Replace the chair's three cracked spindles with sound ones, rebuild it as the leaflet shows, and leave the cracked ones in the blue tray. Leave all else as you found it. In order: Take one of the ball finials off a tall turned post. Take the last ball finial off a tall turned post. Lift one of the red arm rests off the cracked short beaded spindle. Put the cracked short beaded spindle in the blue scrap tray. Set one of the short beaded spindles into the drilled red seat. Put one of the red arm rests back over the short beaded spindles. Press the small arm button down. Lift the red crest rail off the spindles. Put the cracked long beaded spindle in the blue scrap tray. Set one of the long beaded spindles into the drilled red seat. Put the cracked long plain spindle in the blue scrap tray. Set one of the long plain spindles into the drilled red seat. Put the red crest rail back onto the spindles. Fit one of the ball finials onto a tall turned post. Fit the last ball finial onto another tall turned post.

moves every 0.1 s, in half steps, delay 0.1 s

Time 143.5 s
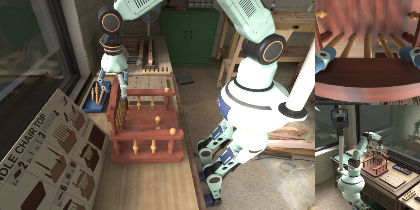C538 R466595400496600500454499411085t500442646i550529647m469518647e545497417

Ri499499500m499501500
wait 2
R500472500t500513500i490494500m502499499
R500444500
R500428500t500512500i490494500m502499500
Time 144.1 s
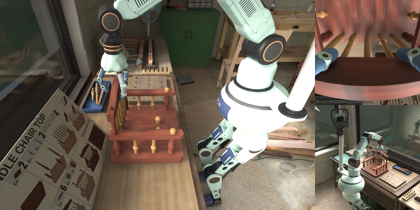C538 R466591400496600500454499411076t500450647i545526647m468518647e547495418

R506424500t500512500i490494500
R531436499t500501500i499499500
R562462499500500497500t500505499i493496499m507496498
R584492496t500504500i496498500m501500500
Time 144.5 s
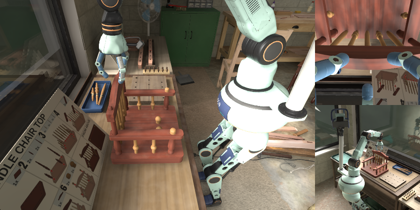C538 R470577400496600500454498411062t500460647i536521647m470518647e555488419

R590520494t500504500m499501500
R577550491499500498500i497499500m500500501
R563572487t500507498i489494497m509494497
R549582486500502497500t500503500i496498499m503498499
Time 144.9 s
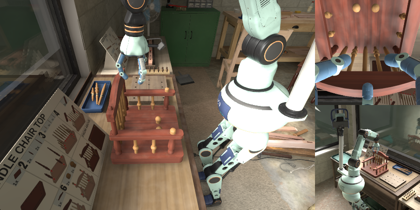C538 R487582398497600500454498411055t500464646i532518647m471517646e564482420

R544588486500502494500t500500501i501500501m496502501
R544588486m493504502
R546588486500500497500
R549586486t500499500i501501500
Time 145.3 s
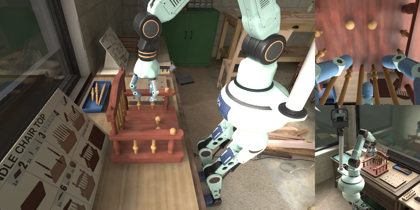C538 R497601395499600500453500412051t500466647i529517647m472516647e562484417

R545586488502502499500
R535582491
R522576494
R510566496
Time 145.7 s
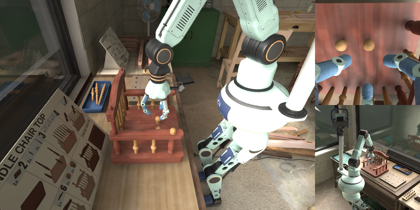C538 R507622393500600501452501412054t500465647i530518647m470517647e554491412

R504554499
R500528500
hold
hold
